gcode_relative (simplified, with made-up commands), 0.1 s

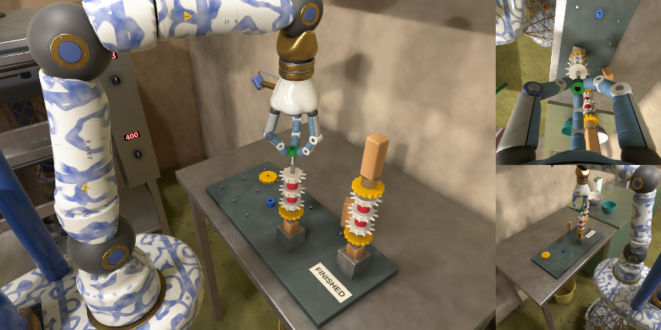R 443 -56 303, 0 0 -100, 96 -27 0, 19, tips 0 -18 145, 15 9 145, -15 8 144. Base. Camera 94 -488 661, 40 71 -58, 85 -52 -5

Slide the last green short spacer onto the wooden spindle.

G91 G1 X0.0 Y0.0 Z-1.4 A0.0 B0.0 C0.0 S4.4
